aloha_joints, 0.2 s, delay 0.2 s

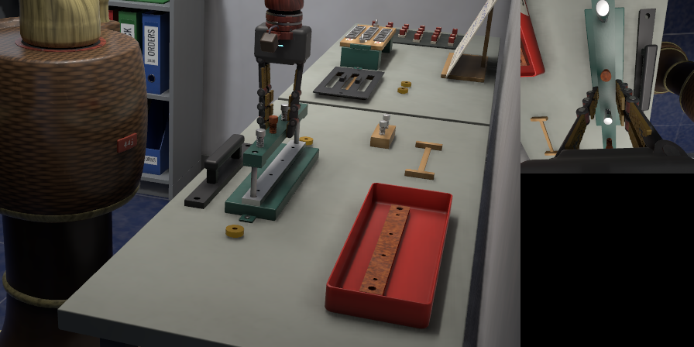R joints -1 14 34 99 0 32 -102, 545 6 115, 1 0 -100, -97 -23 -1, 31. Torso joints 253. Base. Camera 1203 -1258 574, -45 82 -36, 87 49 5
[-0.013, 0.244, 0.592, 1.733, -0.006, 0.558, -1.785, 0.24, 0.253, 0.000, 0.000, 0.000]

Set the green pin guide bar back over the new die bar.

[-0.012, 0.297, 0.621, 1.711, -0.005, 0.499, -1.786, 0.15, 0.253, 0.000, 0.000, 0.000]
